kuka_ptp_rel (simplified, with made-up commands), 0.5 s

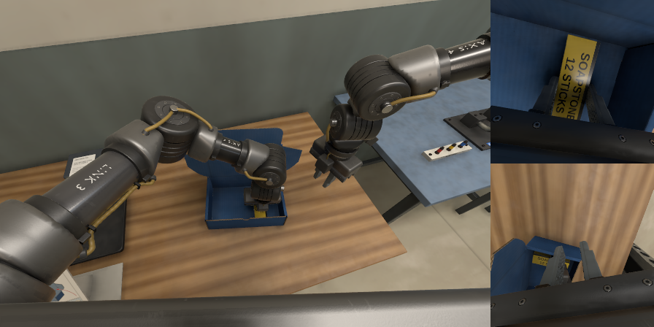R joints 110 31 -122 126 -63 2 59, 430 -224 202, 0 0 -100, -85 -53 0, 24. L joints 79 -14 -118 83 -66 -23 10, 453 -61 21, 26 1 -97, 3 -100 0, 42. Torso joints 787. Base. Head -2 53. Camera 125 -1 694, 59 -2 -80, -3 -100 0

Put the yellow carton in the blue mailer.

R: PTP_REL {A1 -0.02, A2 -0.10, A3 0.01, A4 -0.13, A5 -0.01, A6 0.06, A7 -0.01}
L: PTP_REL {A1 -0.10, A2 0.12, A3 -0.09, A4 -0.22, A5 0.28, A6 0.11, A7 -0.36}
L: GRIP(71.5)
